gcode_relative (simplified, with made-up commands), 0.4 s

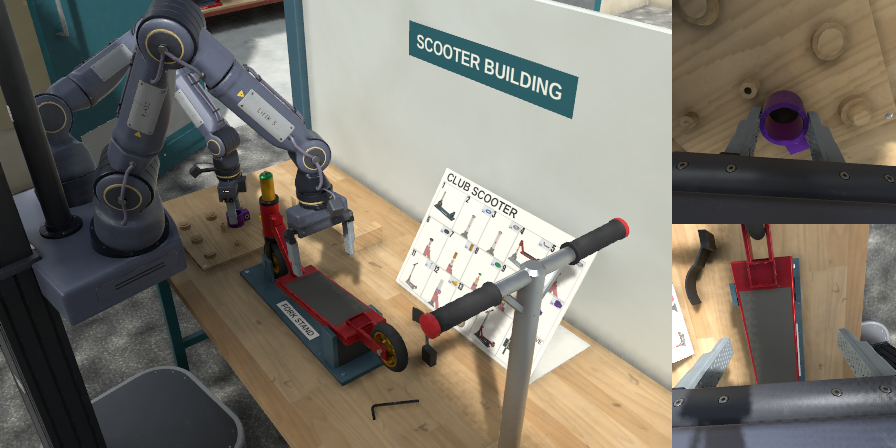R 290 -499 961, -2 -12 -99, -99 17 0, 110. L 437 53 761, 0 0 -100, 69 73 0, 46. Base. Camera -387 -1318 1723, 55 63 -54, 73 -68 -5

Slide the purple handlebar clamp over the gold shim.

T1 G91 G1 X0.0 Y0.0 Z0.0 A0.0 B0.0 C0.0 S110.0
T2 G91 G1 X-0.2 Y0.2 Z13.2 A0.0 B0.0 C0.0 S39.9
